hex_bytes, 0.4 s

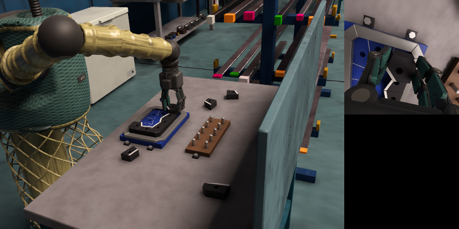R -42 620 1253, 0 100 0, 90 0 -44, 53. Base. Camera 687, -4 47 88, 100 8 0

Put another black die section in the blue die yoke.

80180186F800800800A29800800800
